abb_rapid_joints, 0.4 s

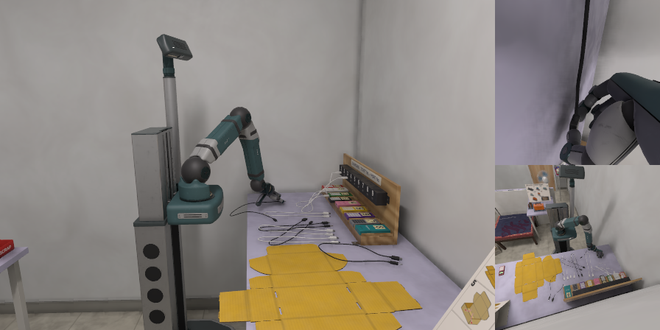R joints -52 50 116 -48 -67, 446 461 13, 80 13 -59, -16 99 0, 4, tips 17 33 106, 20 60 107, 6 43 66. Torso joints 590. Base. Camera 285 -1303 580, -2 98 -20, 100 1 -3
MoveAbsJ [-52.4,49.8,115.9,-47.8,-66.5], vmax, fine, tool0;
g_MoveTo 4.2;
Set_thumb [17.3,32.5,106.3];
Set_index [20.2,59.9,107.4];
Set_middle [6.5,43.5,66.1];
Set_torso [589.5];
Set_base [0.0,0.0,0.0];

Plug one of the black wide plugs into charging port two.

MoveAbsJ [-50.6,40.2,114.4,-36.5,-67.1], vmax, fine, tool0;
g_MoveTo 0.0;
Set_thumb [18.6,37.4,102.5];
Set_index [19.8,53.0,103.4];
Set_middle [6.5,44.5,62.2];
